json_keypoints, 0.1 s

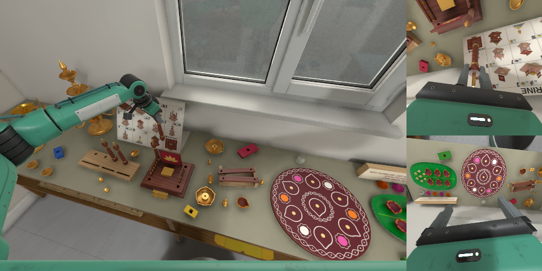R 393 -588 518, 0 0 -100, 0 100 0, 110. L 716 210 258, 23 -19 -95, 66 75 1, 24. Base. Head 0 47. Camera 134 -1 774, 68 0 -73, 0 -100 0
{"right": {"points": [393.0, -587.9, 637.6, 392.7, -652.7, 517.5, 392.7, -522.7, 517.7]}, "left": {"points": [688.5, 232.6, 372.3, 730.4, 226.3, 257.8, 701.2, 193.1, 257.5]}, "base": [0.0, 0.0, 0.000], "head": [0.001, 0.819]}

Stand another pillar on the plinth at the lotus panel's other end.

{"right": {"points": [393.3, -588.2, 637.3, 393.2, -653.1, 517.2, 393.2, -523.1, 517.4]}, "left": {"points": [658.7, 191.0, 369.2, 690.5, 170.9, 254.8, 675.7, 157.5, 254.7]}, "base": [0.0, 0.1, 0.000], "head": [-0.001, 0.819]}
